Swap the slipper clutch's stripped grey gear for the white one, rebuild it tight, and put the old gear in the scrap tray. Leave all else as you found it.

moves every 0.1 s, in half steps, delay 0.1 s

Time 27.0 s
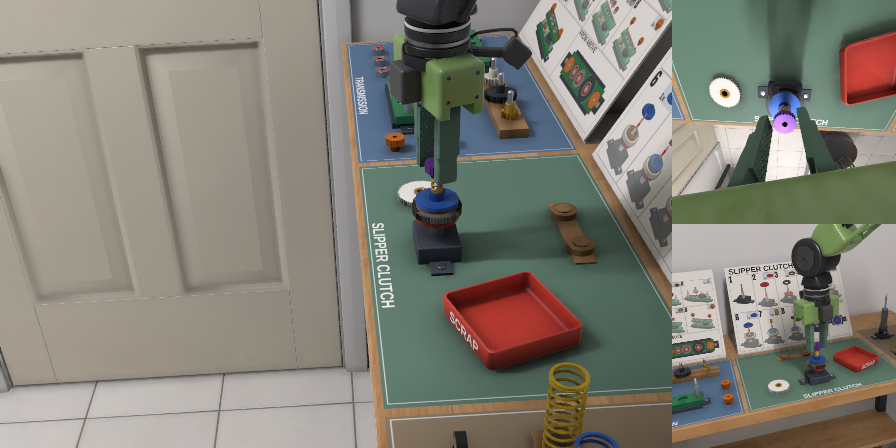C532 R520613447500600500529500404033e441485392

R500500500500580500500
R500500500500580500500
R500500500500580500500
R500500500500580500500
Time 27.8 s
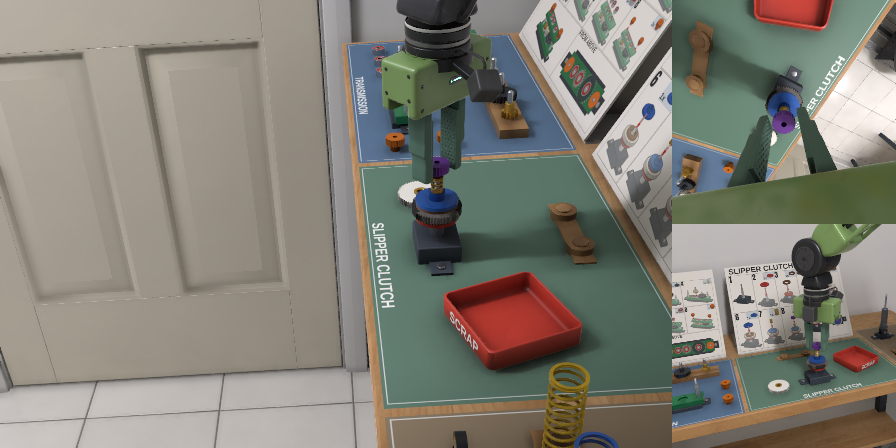C532 R520613447500600500416500446033e441485392

R500500500500580500500
R500500500500580500500
R500500500500580500500
R500500500500580500500
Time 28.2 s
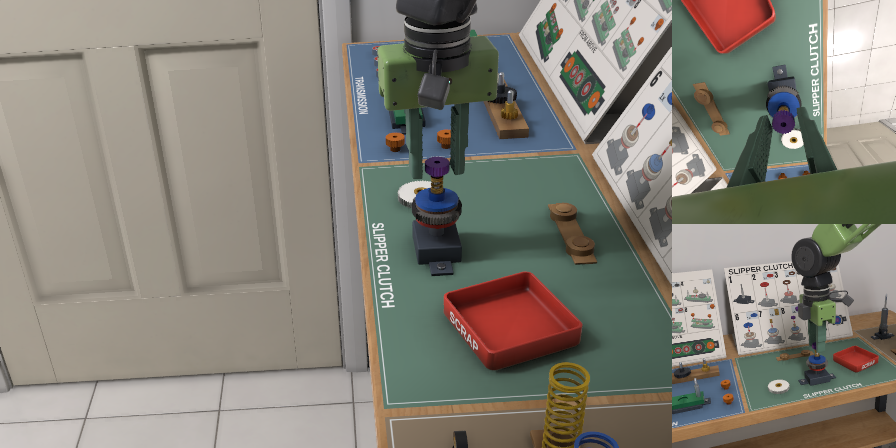C532 R520613447500600500400500496033e441485392

R500500500500580500500
R500500500500580500500
R500500500500580500500
R500500500500580500500
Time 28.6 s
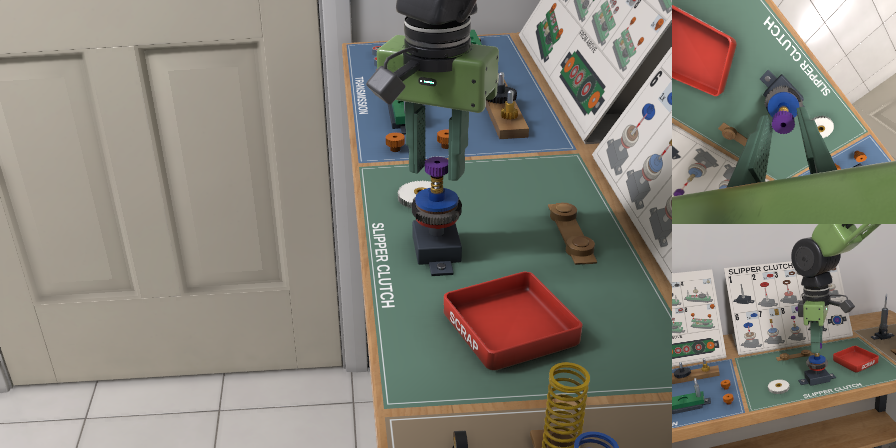C532 R520613447500600500416500554033e441485392

R500500500500580500500
R500500500502580501500
R500500500502580501500
R500500500500580500500
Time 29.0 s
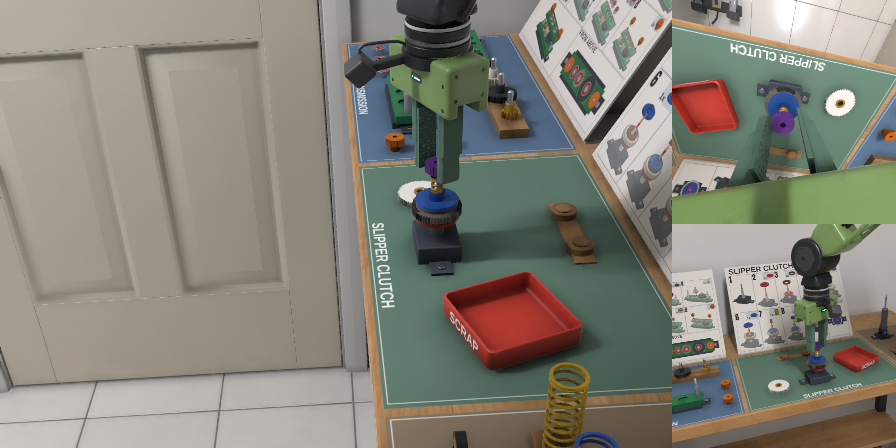C532 R520613447500600500462500592033e441485392

R500500500500580500500
R500500500500582500500
R500500500500582500500
R500500500500580500500
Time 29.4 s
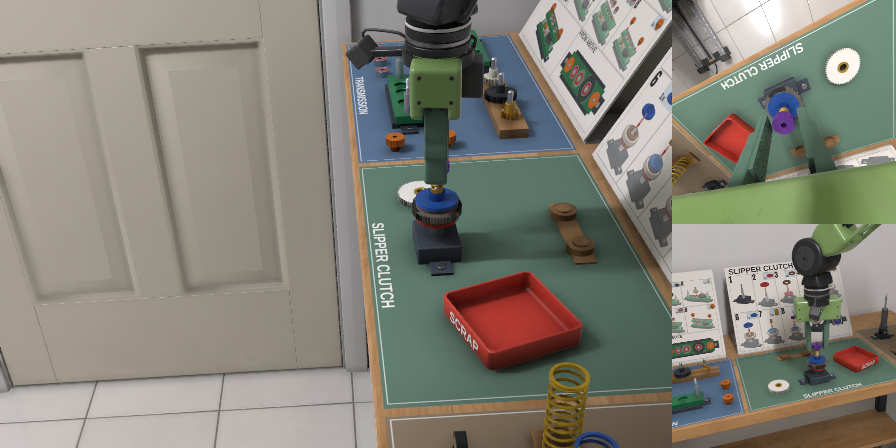C532 R520613447500600500522500598033e441485392

R500500500500580500500
R500500500500580500500
R500500500500580500500
R500500500500580500500
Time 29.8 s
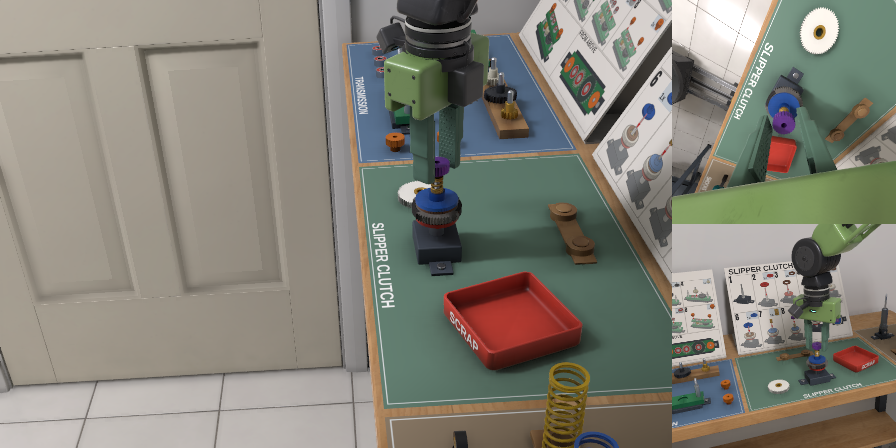C532 R520613447500600500574500567033e441485392

R500500500500580500500
R500500500500580500500
R500500500500570500479
R500500500500542500500
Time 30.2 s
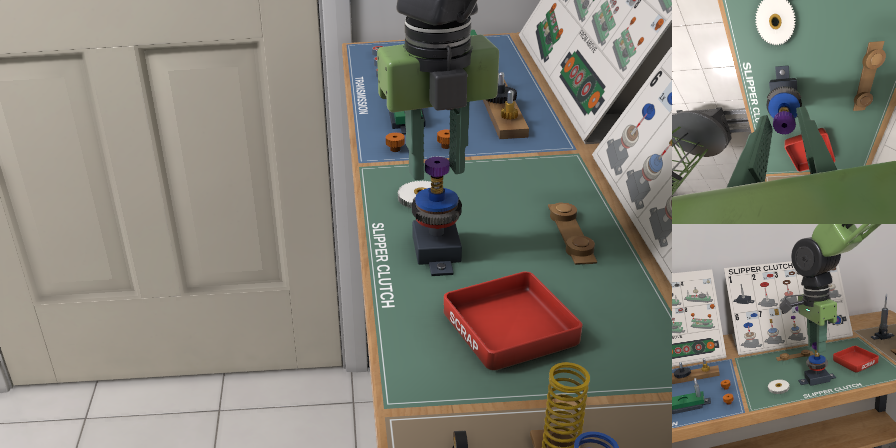C532 R520613447500600500599500513033e441485392

R500500500500518500500
R498500499500508500500
R500500500500494500500
R498500499500460500500
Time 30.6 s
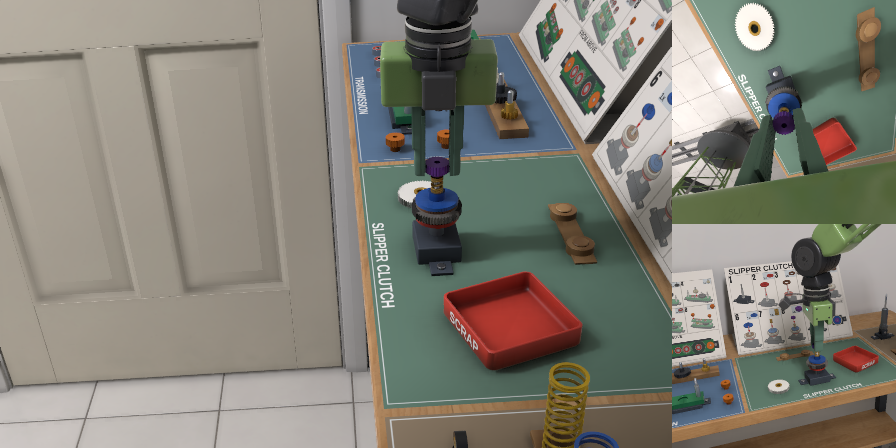C532 R520613447500600500600500492024e441486392

R500498500500432500500
R500498500500420500500
R500498500500418500500
R500498500500418500500
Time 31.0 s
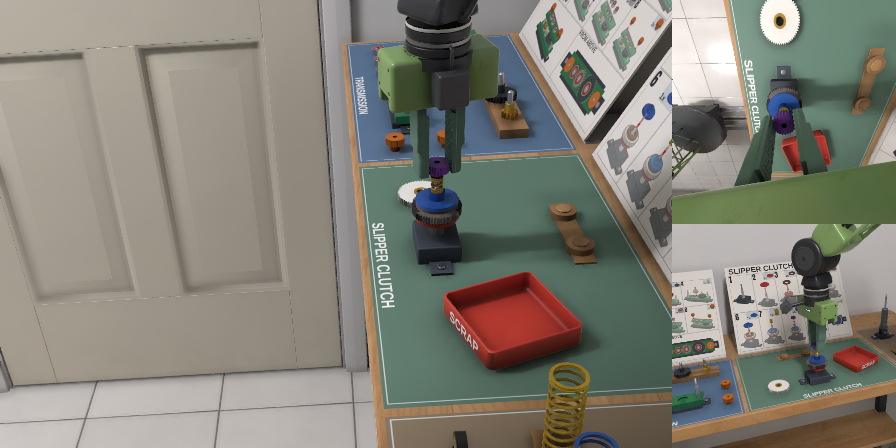C532 R520613447500600500591500541024e441486392

R500498500500418500500
R500498500500418500500
R500498500500420500500
R500498500500420500500
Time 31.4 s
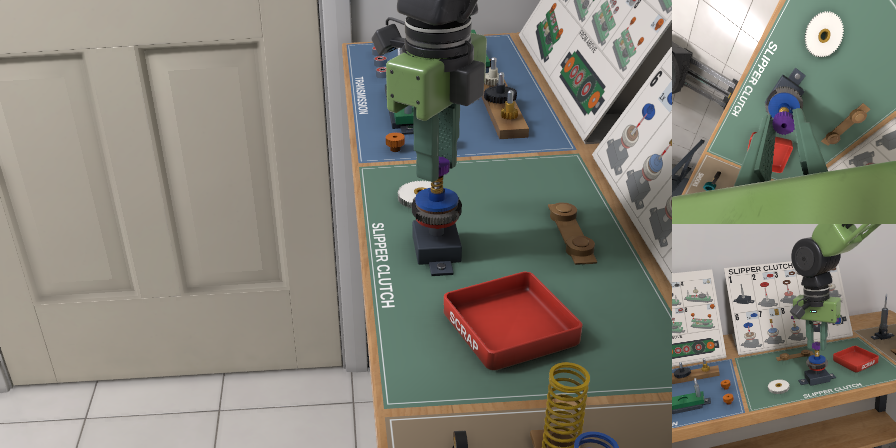C532 R520613447500600500557500582024e441485392

R500498500500418500500
R500498500500418500500
R500498500500420500500
R500498500500420500500
